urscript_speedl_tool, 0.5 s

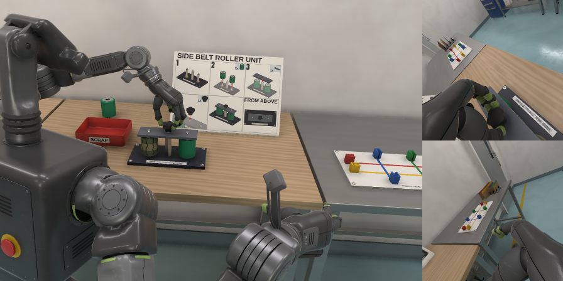R 185 438 520, -2 42 91, 100 2 2, 96, tips 15 -12 123, 23 106 124, 6 106 125, -10 40 66, -21 39 60. L -110 513 1004, 0 100 1, -95 0 32, 31, tips 16 -22 124, 24 -68 125, 6 -68 125, -10 -40 66, -22 -39 60. Base. Camera 643, 2 49 87, 100 -5 0

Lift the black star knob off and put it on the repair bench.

speedl(in_tool([0.000, -0.001, -0.001, 0.00, 0.00, 0.00]), a=5) # right
rq_move(0) # right
set_thumb([0.000, 0.000, 0.000]) # right
set_index([0.000, 0.000, 0.000]) # right
set_middle([0.000, 0.000, 0.000]) # right
set_ring([0.000, 0.000, 0.000]) # right
set_little([0.000, 0.000, 0.000]) # right
speedl(in_tool([0.000, 0.001, -0.001, 0.00, 0.01, -1.32]), a=5) # left
rq_move(223) # left
set_thumb([0.006, -0.065, -0.025]) # left
set_index([-0.004, 0.032, -0.012]) # left
set_middle([-0.002, 0.031, -0.014]) # left
set_ring([0.000, 0.000, -0.009]) # left
set_little([0.002, -0.003, -0.007]) # left
set_base([0.000, 0.000, 0.000])
